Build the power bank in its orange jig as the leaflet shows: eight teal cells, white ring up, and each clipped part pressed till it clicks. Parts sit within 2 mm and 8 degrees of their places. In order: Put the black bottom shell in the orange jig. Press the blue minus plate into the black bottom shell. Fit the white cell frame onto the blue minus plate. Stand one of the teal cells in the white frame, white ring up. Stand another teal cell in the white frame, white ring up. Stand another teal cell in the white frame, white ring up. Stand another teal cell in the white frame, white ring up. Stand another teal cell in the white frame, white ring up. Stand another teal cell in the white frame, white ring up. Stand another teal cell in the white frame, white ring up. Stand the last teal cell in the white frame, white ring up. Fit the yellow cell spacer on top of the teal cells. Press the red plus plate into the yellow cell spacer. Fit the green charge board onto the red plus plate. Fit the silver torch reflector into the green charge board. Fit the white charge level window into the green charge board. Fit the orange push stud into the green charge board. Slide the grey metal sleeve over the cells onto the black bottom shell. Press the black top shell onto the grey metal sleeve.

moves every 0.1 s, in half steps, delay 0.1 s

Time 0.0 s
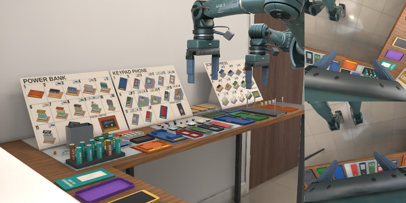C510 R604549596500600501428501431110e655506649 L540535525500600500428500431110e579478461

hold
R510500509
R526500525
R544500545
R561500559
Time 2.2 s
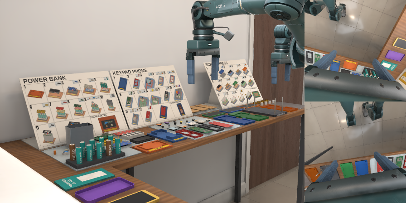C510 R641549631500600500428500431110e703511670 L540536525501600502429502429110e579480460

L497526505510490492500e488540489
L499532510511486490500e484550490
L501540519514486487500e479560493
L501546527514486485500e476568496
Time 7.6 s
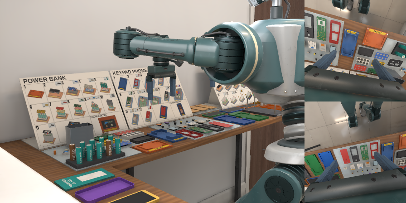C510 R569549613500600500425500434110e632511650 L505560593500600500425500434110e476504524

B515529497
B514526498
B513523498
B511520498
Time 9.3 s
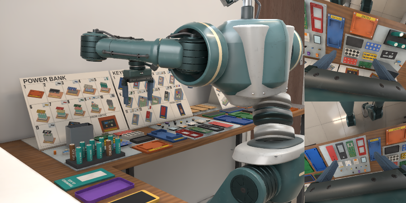C510 R549549609500600500424500435110e613511645 L485566590500600500424500435110e454508521

L509590498
L509590498e503538505
L507584498500502500500e506534510
L506572500
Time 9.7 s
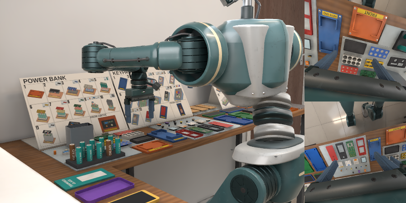C510 R549549609500600500424500435110e613511645 L487586589500600499424500435106e455517523

L504554499
L502534499502500501497
L500516500502500501497
L500504500
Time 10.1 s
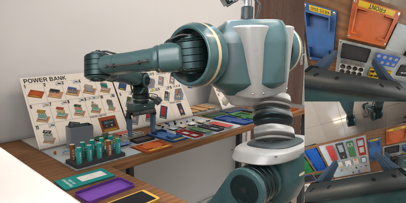C510 R549549609500600500424500435110e613511645 L487597589500600500424500436103e456522523

hold
hold
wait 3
L500514500
L500524500
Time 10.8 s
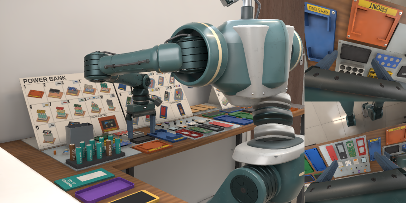C510 R549549609500600500424500435110e613511645 L487597589500600500424500435103e456522523

L502518499
hold
hold
L500500500500500500493
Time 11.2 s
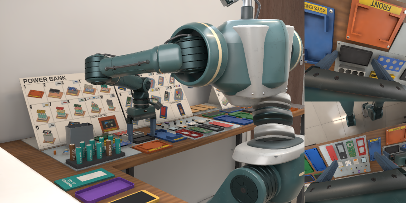C510 R549549609500600500424500435110e613511645 L488600589500600500424500435103e456524523

hold
hold
L500500500500500500493
hold
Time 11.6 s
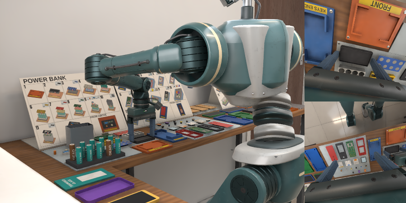C510 R549549609500600500424500435110e613511645 L488600589500600500424500435092e456524523

L500500500500500500493
hold
hold
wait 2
L501484498
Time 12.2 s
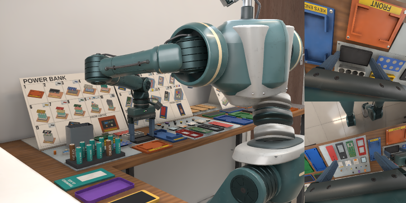C510 R549549609500600500424500435110e613511645 L488600589500600500424500435090e456524523

L503468490
L512472470
L521484450e486486467
L527492437e485486463
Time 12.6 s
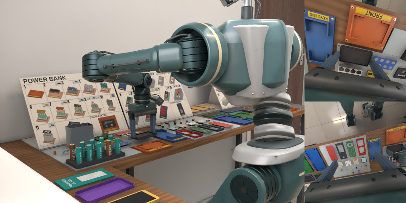C510 R549549609500600500424500435110e613511645 L490595582500600500424500435090e454521519

L528496433
L525498444
L516498463
L507500481
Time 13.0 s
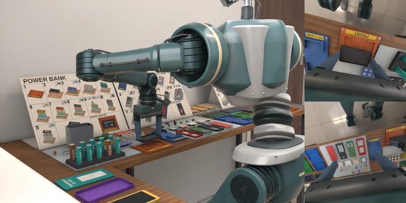C510 R549549609500600500424500435110e613511645 L495594571500600500424500435090e452520512

hold
hold
hold
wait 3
L506502493502500507500
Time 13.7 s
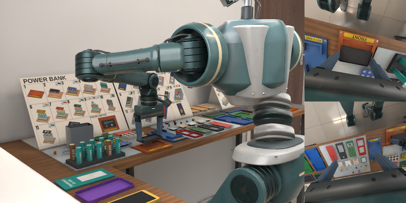C510 R549549609500600500424500435110e613511645 L496594570500600500424500435090e452520511

L510504486505500512500
L507506487505500512500
L504506491504500509500
L503508495
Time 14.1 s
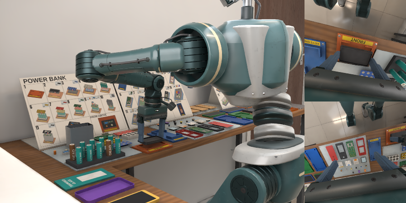C510 R549549609500600500424500435110e613511645 L497595567492600504424496435090e452520512

L501510498
L500510500
L502508501
L504504501
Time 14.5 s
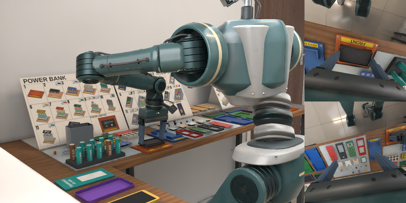C510 R549549609500600500424500435110e613511645 L497597567491600504424496435090e452522512

L504502499
L502504499499500496500
L500506500496500491500
L500506500495500488500
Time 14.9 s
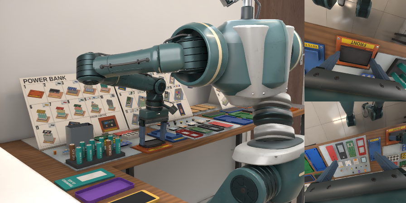C510 R549549609500600500424500435110e613511645 L498598567495600502424498435090e452522512

L499506502497500489500
L500504500498500493500
L500502500
L500504500
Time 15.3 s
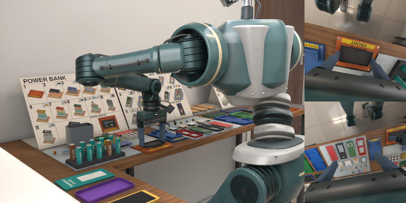C510 R549549609500600500424500435110e613511645 L498599567500600500424500435090e452523511

L500506500
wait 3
L498506499500500500510
L498506499500500500507
hold
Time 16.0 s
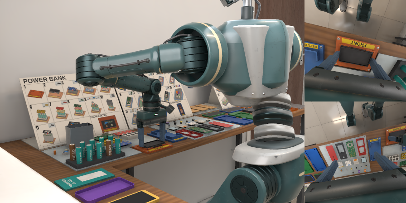C510 R549549609500600500424500435110e613511645 L498599567500600500424500435099e452523511

hold
hold
hold
L493484502
L483468504
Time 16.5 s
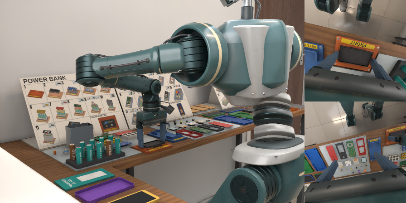C510 R549549609500600500424500435110e613511645 L498599567500600500424500435097e452522510

L461474508
L437490512e493480478
L417500516
L409504518
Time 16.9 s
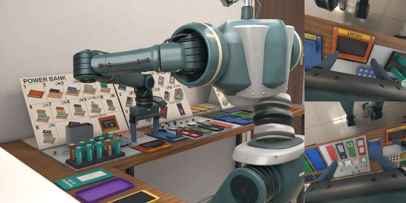C510 R549549609500600500424500435110e613511645 L484595570500600500424500435097e450519506

L411508516
L422508513
L442506510
L461504506
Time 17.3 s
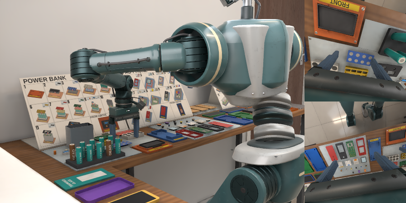C510 R549549609500600500424500435110e613511645 L468596572501600500424500435097e450519503

L480502505
hold
L502500501
hold
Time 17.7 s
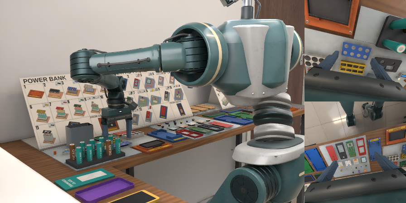C510 R549549609500600500424500435110e613511645 L465597573500600500424500435097e450519503

hold
hold
hold
L500512500
L500524500
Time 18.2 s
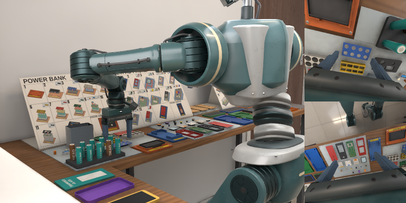C510 R549549609500600500424500435110e613511645 L465599573500600500424500435097e450520503

L500518500
L500506500
hold
L500500500500500500493
hold
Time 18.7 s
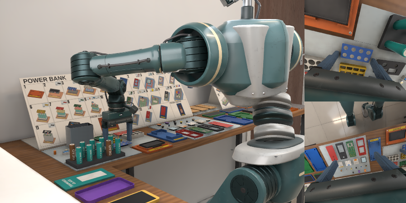C510 R549549609500600500424500435110e613511645 L465600573500600500424500436097e450521503

hold
L500500500500500500493
hold
L500500500500500500493
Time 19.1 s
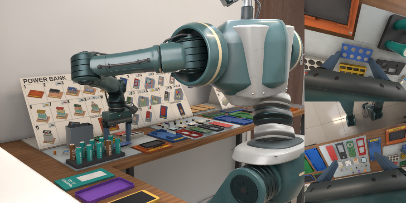C510 R549549609500600500424500435110e613511645 L465600573500600500424500436086e450521503

hold
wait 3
L513486499
L530474497
L558476499e501486513
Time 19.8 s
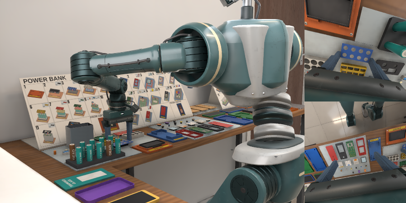C510 R549549609500600500424500435110e613511645 L468597573500600500424500435086e450520503

L583484497e503492521
L594488498e506498533
L590492497
L569494497
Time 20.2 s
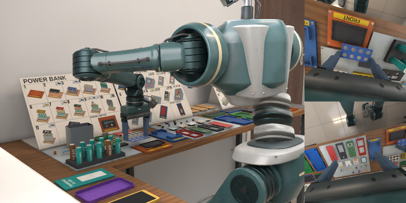C510 R549549609500600500424500435110e613511645 L487594572500600500424500436086e451519509

L546496498
L525498498
hold
hold
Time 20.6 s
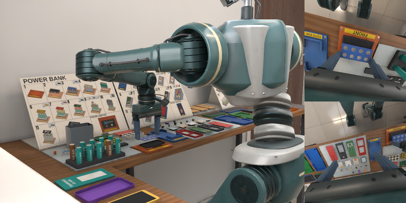C510 R549549609500600500424500435110e613511645 L494594572500600500424500436086e452519512

hold
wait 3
L503502495506500508500
L506502491511500515500
L507502489511500515500
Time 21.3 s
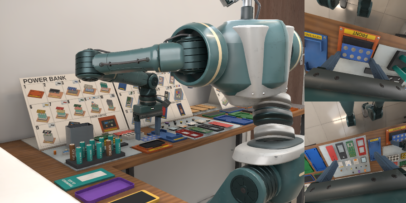C510 R549549609500600500424500435110e613511645 L494594571494600504424498435086e452519512

L506502491509500513500
L504504493508500510500
L503504495506500508500
L502506499
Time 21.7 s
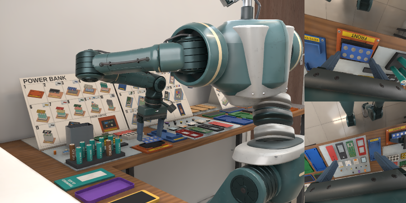C510 R549549609500600500424500435110e613511645 L495595569486599510424496435086e452520512

L500510500
L500510500
L500508500
L502504499
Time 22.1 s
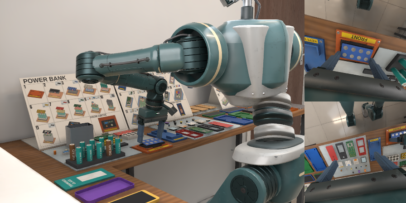C510 R549549609500600500424500435110e613511645 L495597569486598511424496435086e452521512

L506502500
L504502499503500497500
L500504500505502495500
L498504499505502495500
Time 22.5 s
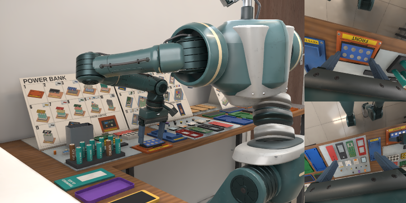C510 R549549609500600500424500435110e613511645 L496597569488598513423499436086e452522511

L500504500
L500502500
hold
hold
L500502500500500500510
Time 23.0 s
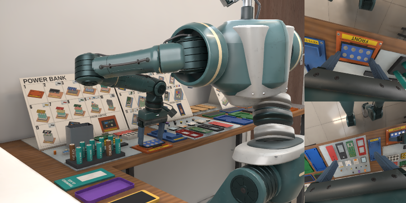C510 R549549609500600500424500435110e613511645 L496598569489598514423500436086e452522510

L500502500500500500508
hold
hold
hold
hold
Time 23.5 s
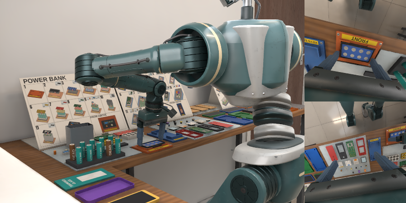C510 R549549609500600500424500435110e613511645 L496598569489598514423500436094e452522510

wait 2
L496482509498500499500e498482506
L488470522497500497500
L474478543495500497500
L463494563493500494500
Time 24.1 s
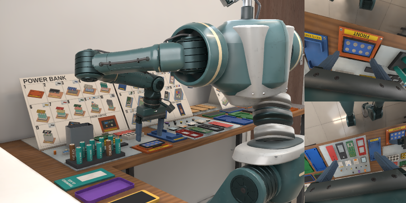C510 R549549609500600500424500435110e613511645 L493594574491599511423500436094e452519512

L455500577490500491500
L452502582490500491503
L454502581492500492500e522498557
L459502572491500494500e525500556
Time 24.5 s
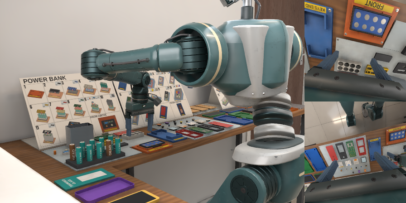C510 R549549609500600500424500435110e613511645 L483594592498600504423500436097e456519523

L467502554493500496500
L479506534497500497500
L489504518
L497502505
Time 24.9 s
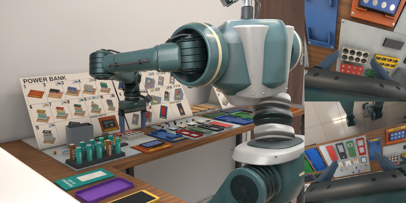C510 R549549609500600500424500435110e613511645 L478595601500600500423500436097e459521530

hold
hold
hold
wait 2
L498512501
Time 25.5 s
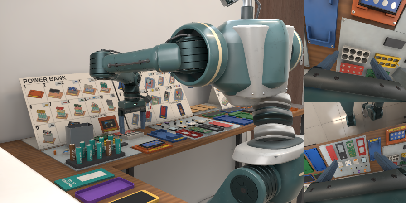C510 R549549609500600500424500435110e613511645 L478595601500600500423500436097e459521530

L498524501
L500526500
L500520500
L500510500
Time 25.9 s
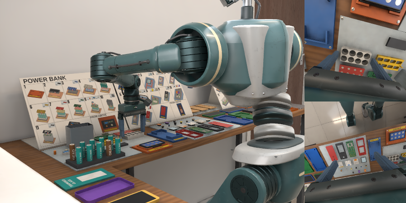C510 R549549609500600500424500435110e613511645 L478600601500600500423500436097e460523530

hold
hold
L500500500500500500493
hold
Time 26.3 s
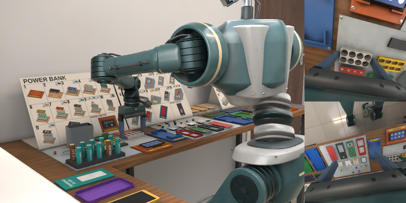C510 R549549609500600500424500435110e613511645 L478600601500600500423500436092e460524530

L500500500500500500493
hold
L500500500500500500493
hold
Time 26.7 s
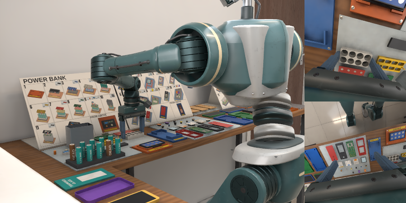C510 R549549609500600500424500435110e613511645 L478600601500600500423500436087e460524530

hold
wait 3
L504482493
L511468480
L523472459
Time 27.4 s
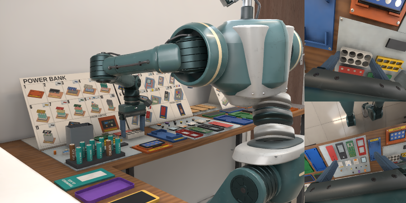C510 R549549609500600500424500435110e613511645 L479597599500600501423500436086e459522528

L535484439e479482461
L542490424
L548490418498498499500
L548492419
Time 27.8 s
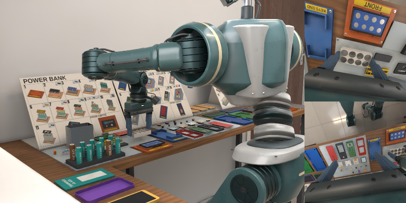C510 R549549609500600500424500435110e613511645 L488594583500600501424500435086e454519518

L541492428
L531496444
L522498462e494496482
L511498482e498494493
